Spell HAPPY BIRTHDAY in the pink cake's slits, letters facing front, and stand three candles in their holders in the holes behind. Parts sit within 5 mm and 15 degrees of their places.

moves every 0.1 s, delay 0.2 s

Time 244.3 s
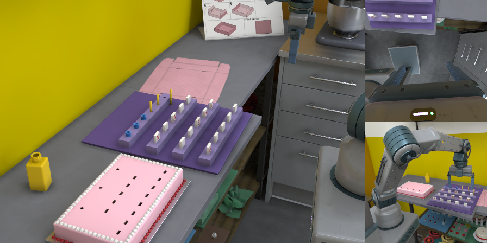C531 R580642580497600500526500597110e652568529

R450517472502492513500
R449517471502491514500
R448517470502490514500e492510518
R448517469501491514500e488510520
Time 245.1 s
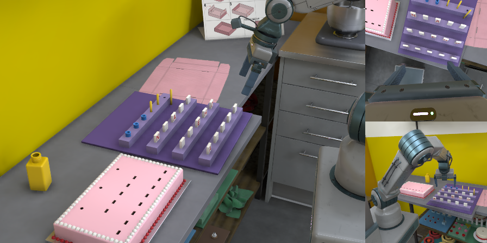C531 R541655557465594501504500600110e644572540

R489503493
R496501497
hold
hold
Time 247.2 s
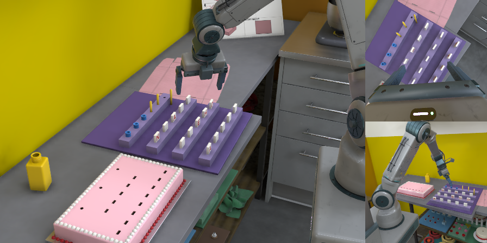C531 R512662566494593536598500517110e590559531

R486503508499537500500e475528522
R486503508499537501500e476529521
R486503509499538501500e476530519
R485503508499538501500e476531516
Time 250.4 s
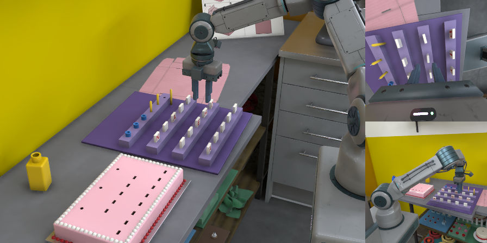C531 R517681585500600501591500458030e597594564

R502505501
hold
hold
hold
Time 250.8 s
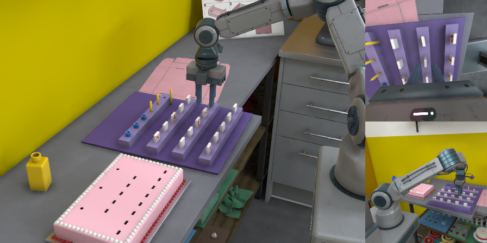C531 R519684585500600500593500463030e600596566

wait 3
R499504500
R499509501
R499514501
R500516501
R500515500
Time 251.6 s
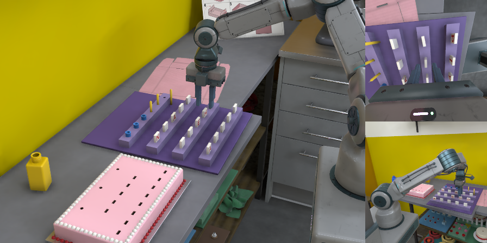C531 R518686585500600500593500462030e599597566

R500512500
R500507500
hold
hold
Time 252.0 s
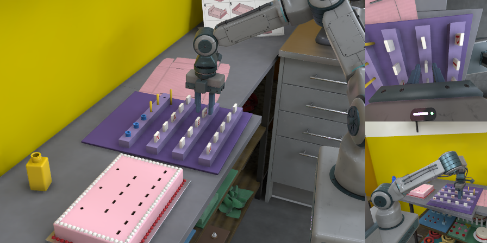C531 R518692586500600500593500462030e598600567

hold
R500500499500500500476
hold
R500500500
hold
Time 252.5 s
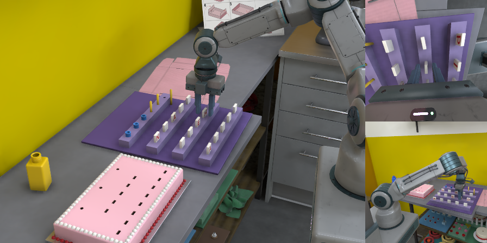C531 R518693585500600500593500462019e598600567

R500498500
R500493500500500500497
R500484500
R500473499
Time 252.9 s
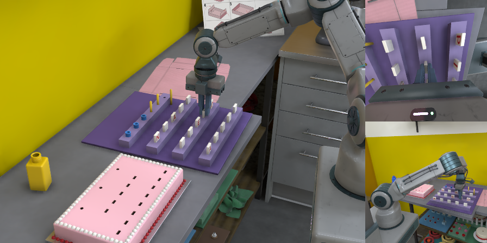C531 R518693585500600500593500462007e598600567

R496465493
R490460482
R483464469
R479475459
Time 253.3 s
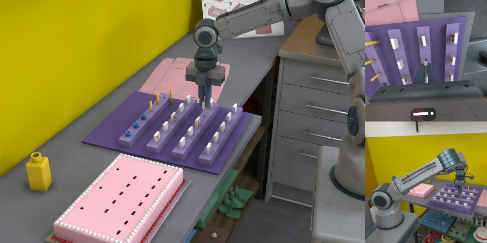C531 R518683584500600500593500462007e599595565

R476486453
R474493451
R473497450e475496491
R474499450
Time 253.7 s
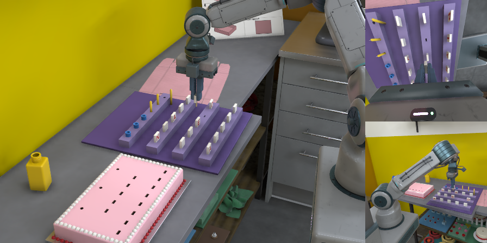C531 R510672569500600500593500462007e594587560

R474499451
R474498451
R474499451
R474499451499501500500
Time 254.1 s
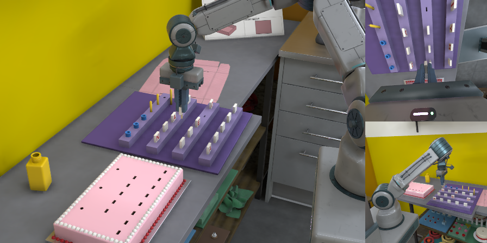C531 R499671549500600500593500462007e583585555

R474499451
R474498451
R474498450e467503482
R474498450e467505481
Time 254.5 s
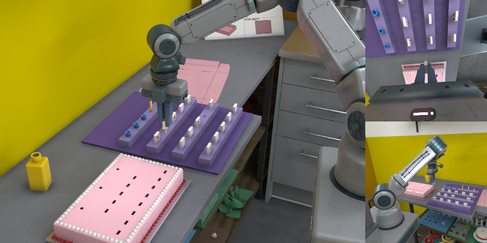C531 R489670528500600500592500462007e570584548

R474499451e467506478
R475500451e467506475
R474499450e467506473
R474499451e467508471
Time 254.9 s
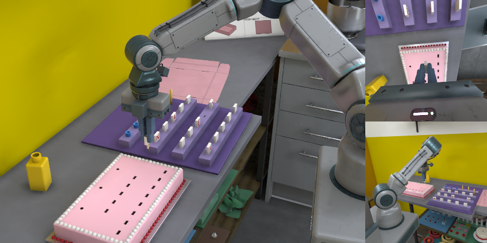C531 R478670508500600500592500462007e556586540

R474499451e468510470
R474499451e469511468
R476500454501501500500e472511468
R479502460e475518475
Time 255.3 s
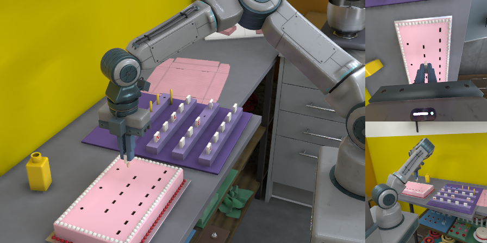C531 R468669487500600499592499462007e543589528

R484504469e478532491
R489505479e481543504
R494506489e487539508
R497504496e494523506
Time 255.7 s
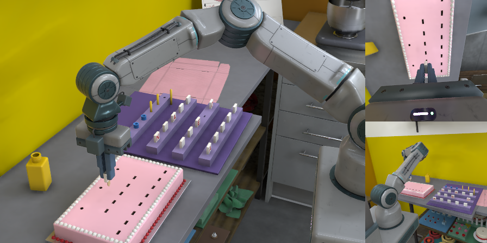C531 R459670470501600500592500461007e532597518

R499502499500500501500e498509503
hold
hold
hold
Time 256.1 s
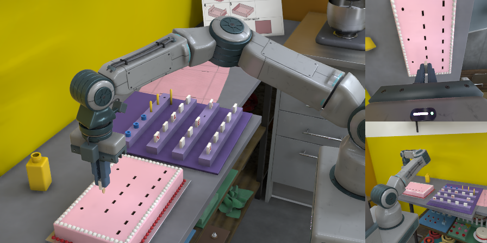C531 R457672467500600500592500461007e528608521

hold
hold
R501510498
R502520497500499500500
R502526498
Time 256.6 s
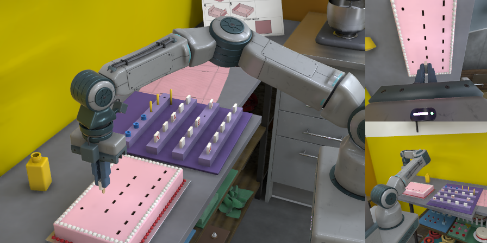C531 R457672467500600500592500461007e528608521

R501524500
R501520500
R500516500
R500514500e498511502
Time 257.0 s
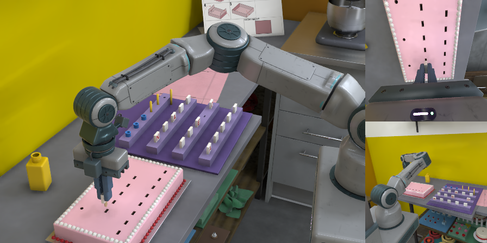C531 R458682467500600500592500462007e527612521

R500514500
R500513500
R500510499
R501506499
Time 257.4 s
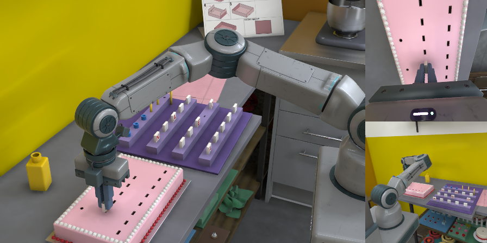C531 R458688467500600500592500462007e526616522

hold
hold
R500503500
R500502500500500500523
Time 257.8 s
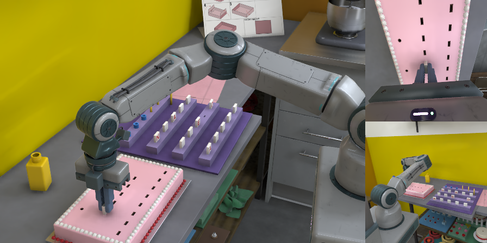C531 R458689467500600500592500462007e526617522

hold
hold
R500500500
R500499500
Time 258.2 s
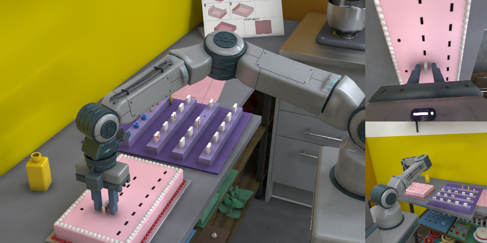C531 R458690467500600500592500462030e526617522

R500495500
R500489500
R501479502e504483499
R505472506e508474501
R516474519
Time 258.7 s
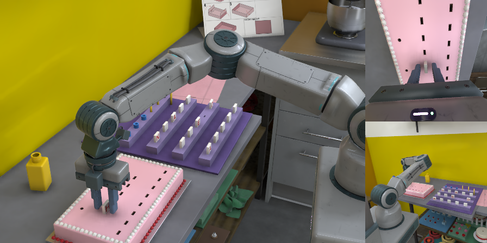C531 R458688466500600500592500462030e526616522

R529484532
R536493541
R538498541
R538501541e537492539
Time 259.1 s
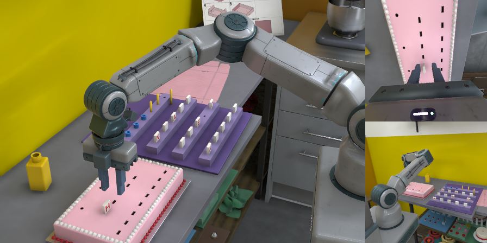C531 R464679474499600500592501462030e533606528

R537502541
R537502540
R537502540
R538502541e543496529
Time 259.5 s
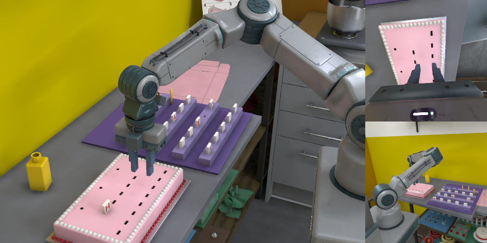C531 R480679491499600500592501462030e548602544

R538502542499499499500
R537502541
R537502541
R537502540e547498518
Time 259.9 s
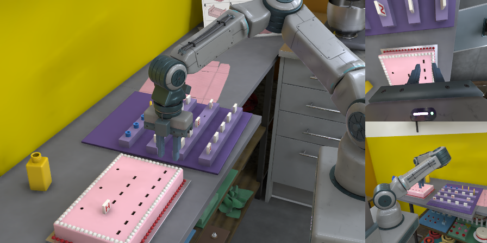C531 R495680508500600500593500462030e566599556

R537503540e547501516
R532504536e542502513
R527506529e535502509
R519507520e524503506
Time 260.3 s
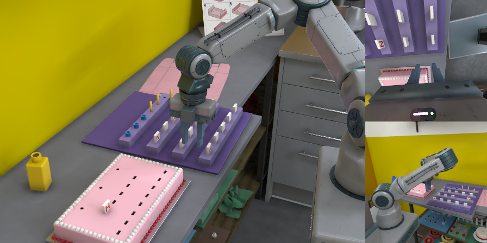C531 R510681524500600500593500462030e586598564

R513507514
R506505507
R502504503
hold
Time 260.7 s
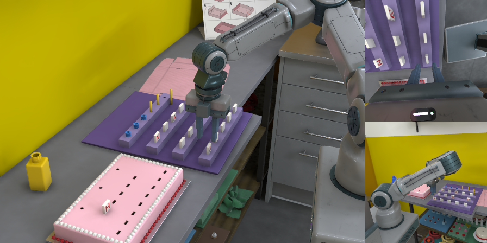C531 R519683534500600499593500462030e597599567

hold
hold
hold
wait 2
R501504500
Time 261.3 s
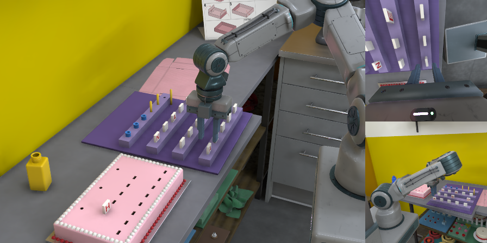C531 R519684535500600500593500462030e597600567

R502510500500499500500
R502515500
R501517500
R500515499
R500512499
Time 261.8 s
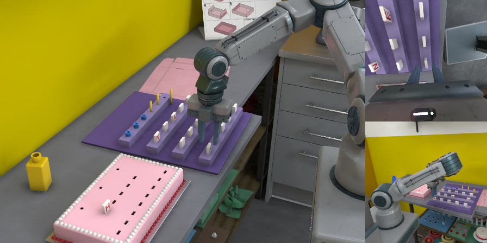C531 R520688535500600500593500463030e597601568

R500507500
hold
R500501501
hold
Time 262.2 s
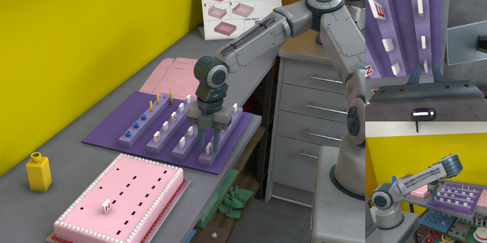C531 R520693535500600499593499463030e596604568

hold
hold
R500500500500500500477
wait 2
R500500500500500500497
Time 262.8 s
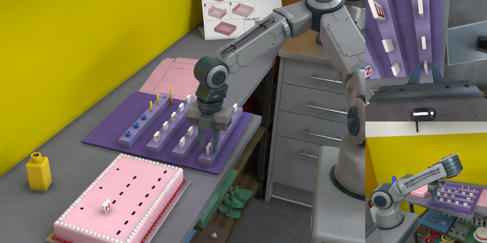C531 R520693535500600500593500463013e596604568

R500498500
R501494500e503499500
R500485499e505495499
R500474499e506488496
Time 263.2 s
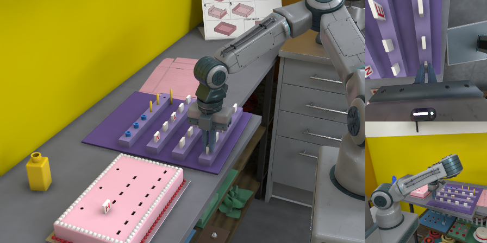C531 R520693535500600499593500463007e596604568

R494465495e501482493
R487460487e492480490
R477464477e479483488
R470474469500501500500e466488487
